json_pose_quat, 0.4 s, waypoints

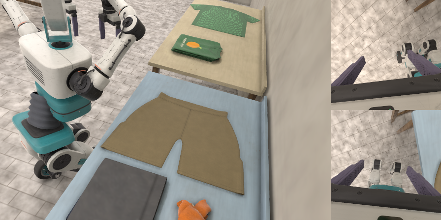R 369 50 1019, 0 0 -100, 0 -100 0, 128. L 302 363 979, 0 0 -100, 0 -100 0, 128. Base. Camera -369 -986 1668, 59 46 -66, 69 -71 12
{"right": {"position": [0.369, 0.050, 1.019], "rotation": [0.001, -1.000, 0.001, 0.000], "gripper": 0.128}, "left": {"position": [0.302, 0.363, 0.979], "rotation": [0.001, 1.000, 0.000, 0.000], "gripper": 0.128}, "base": [0.000, 0.000, 0.000]}

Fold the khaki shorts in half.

{"right": {"position": [0.369, 0.049, 1.019]}, "left": {"position": [0.302, 0.362, 0.979], "rotation": [0.000, 1.000, 0.000, 0.000]}, "base": [0.023, -0.002, -0.210]}
